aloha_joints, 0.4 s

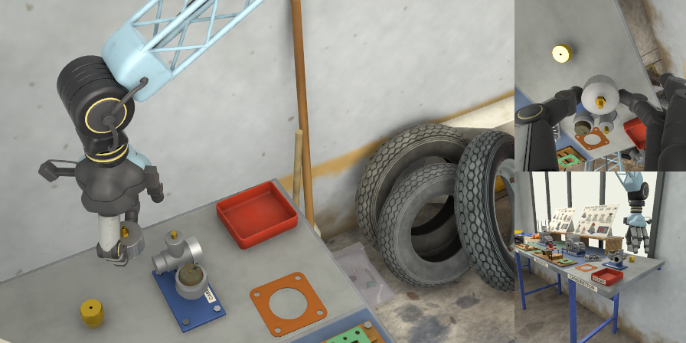R joints 40 89 55 62 110 -60 -56, 862 -218 117, -1 1 -100, -30 -95 -1, 47, tips 0 -36 175, 30 95 176, 0 34 178, -30 94 177. Torso joints 793. Camera 803 567 1045, -13 -68 -72, -98 19 -1
[0.704, 1.559, 0.957, 1.084, 1.915, -1.048, -0.985, 0.31, 0.000, -0.036, 0.175, 0.030, 0.095, 0.176, 0.000, 0.034, 0.178, -0.030, 0.094, 0.177, 0.793]

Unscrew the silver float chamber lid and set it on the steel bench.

[0.654, 1.679, 0.940, 0.917, 1.899, -1.012, -1.042, 0.21, 0.000, -0.017, 0.170, 0.030, 0.095, 0.176, 0.000, 0.005, 0.169, -0.030, 0.094, 0.177, 0.793]
